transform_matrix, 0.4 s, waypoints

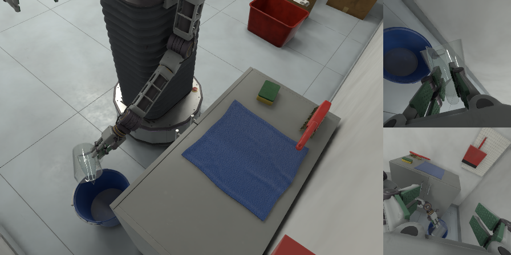R 488 -21 1082, 8 93 -37, 99 -3 14, 112. L 602 195 514, 70 -31 -65, 52 -40 75, 20. Camera 805 794 1563, -47 -29 -83, -63 78 8
right matrix: -0.114 0.990 0.083 0.488 0.378 -0.034 0.925 -0.021 0.919 0.137 -0.370 1.082; gripper: 0.112
left matrix: 0.487 0.525 0.698 0.602 0.866 -0.395 -0.307 0.195 0.115 0.754 -0.647 0.514; gripper: 0.020

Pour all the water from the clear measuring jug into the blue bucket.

right matrix: -0.115 0.990 0.084 0.488 0.379 -0.034 0.925 -0.021 0.918 0.138 -0.371 1.082
left matrix: 0.314 0.653 0.689 0.615 0.940 -0.115 -0.320 0.195 -0.129 0.748 -0.650 0.531; gripper: 0.000
